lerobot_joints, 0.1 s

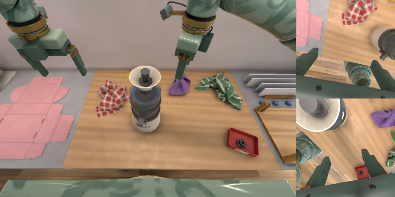R joints 92 30 -72 106 -137 133 143, 428 -109 389, 1 1 -100, 89 -45 0, 65. L joints 98 56 -80 114 141 -125 103, 415 260 385, 1 0 -100, 1 -100 0, 110. Torso joints 415. Base. Head 0 54. Camera 115 0 662, 58 0 -81, 0 -100 0
{"right_j1.pos": 91.9, "right_j2.pos": 29.9, "right_j3.pos": -72.5, "right_j4.pos": 105.6, "right_j5.pos": -137.0, "right_j6.pos": 133.5, "right_j7.pos": 143.0, "right_grip.pos": 59, "left_j1.pos": 98.0, "left_j2.pos": 56.5, "left_j3.pos": -80.3, "left_j4.pos": 114.0, "left_j5.pos": 140.8, "left_j6.pos": -125.0, "left_j7.pos": 102.9, "left_grip.pos": 100, "t1.pos": 415.1, "forward.pos": 0.0, "left.pos": 0.0, "turn_left.pos": 0.0, "pan.pos": -0.1, "tilt.pos": 54.4}

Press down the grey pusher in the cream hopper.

{"right_j1.pos": 90.9, "right_j2.pos": 38.5, "right_j3.pos": -71.3, "right_j4.pos": 109.8, "right_j5.pos": -136.9, "right_j6.pos": 135.0, "right_j7.pos": 137.6, "right_grip.pos": 77, "left_j1.pos": 98.1, "left_j2.pos": 56.4, "left_j3.pos": -80.4, "left_j4.pos": 114.1, "left_j5.pos": 140.9, "left_j6.pos": -125.2, "left_j7.pos": 103.1, "left_grip.pos": 100, "t1.pos": 414.4, "forward.pos": 0.0, "left.pos": -0.1, "turn_left.pos": 0.0, "pan.pos": -0.1, "tilt.pos": 54.4}
